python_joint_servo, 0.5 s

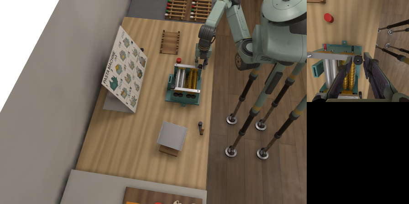R joints 69 116 -55 134 -47 94 161, 484 55 147, 0 0 -100, -100 -6 0, 31. Torso joints 550. Base. Camera 561 1107 1387, 10 -52 -85, -99 -16 -2
arm.servo_j([1.207, 2.029, -0.956, 2.338, -0.824, 1.636, 2.815])
arm.gripper.move(0.031)
torso.move(0.550)
base.move(0.000, 0.000, 0.000)

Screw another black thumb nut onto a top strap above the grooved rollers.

arm.servo_j([1.071, 1.855, -0.914, 2.340, -0.895, 1.798, 2.189])
